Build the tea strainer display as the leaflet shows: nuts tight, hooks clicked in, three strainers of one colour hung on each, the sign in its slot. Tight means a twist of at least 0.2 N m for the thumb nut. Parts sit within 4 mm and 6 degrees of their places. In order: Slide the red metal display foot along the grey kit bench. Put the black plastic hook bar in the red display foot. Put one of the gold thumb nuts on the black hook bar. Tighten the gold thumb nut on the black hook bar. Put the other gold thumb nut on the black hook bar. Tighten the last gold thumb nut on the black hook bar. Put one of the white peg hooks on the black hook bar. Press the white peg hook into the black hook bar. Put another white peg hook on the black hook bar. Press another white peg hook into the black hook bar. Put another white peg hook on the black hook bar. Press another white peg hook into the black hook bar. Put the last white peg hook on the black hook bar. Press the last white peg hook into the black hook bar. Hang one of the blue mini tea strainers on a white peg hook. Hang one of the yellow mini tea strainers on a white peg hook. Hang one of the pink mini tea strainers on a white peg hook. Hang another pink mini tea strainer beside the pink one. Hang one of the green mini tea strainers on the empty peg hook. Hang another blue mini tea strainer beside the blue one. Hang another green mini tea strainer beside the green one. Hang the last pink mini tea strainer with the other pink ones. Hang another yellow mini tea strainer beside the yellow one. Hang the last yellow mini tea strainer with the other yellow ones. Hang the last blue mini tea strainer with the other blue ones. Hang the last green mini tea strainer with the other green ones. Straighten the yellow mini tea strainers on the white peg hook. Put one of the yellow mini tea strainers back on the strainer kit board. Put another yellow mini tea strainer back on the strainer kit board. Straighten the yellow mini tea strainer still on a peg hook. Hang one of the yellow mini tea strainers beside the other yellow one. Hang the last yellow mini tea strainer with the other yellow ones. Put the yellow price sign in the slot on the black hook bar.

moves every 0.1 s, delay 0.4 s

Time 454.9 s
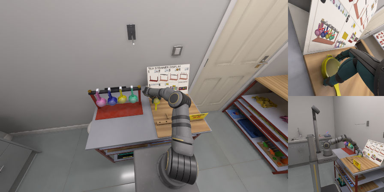C547 R531678401504600498582498557068t512498605i517578606m503580606e546592327 E492547

Rt500497500i500503500
hold
R500495500t500497499i500502499m500502500
R500485501t500498499
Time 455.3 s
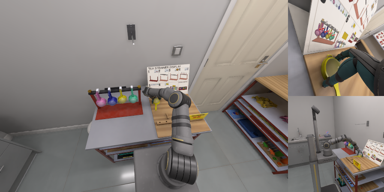C547 R531678401504600498582498557077t512495605i517584606m503584606e546592327 E492547

R501471501500499500500
R503459501501498498500e507480491
R510456499503492493500
R519460497508483485500
R522466495512474478500
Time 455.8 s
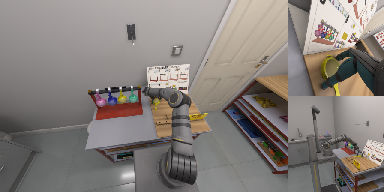C547 R531677401504600498582498557081t512492604i517584606m503587606e546591327 E492547

R517469493516468474500
R503469491517465473500
R487467488518463473500
R473463485518463473500e490470477
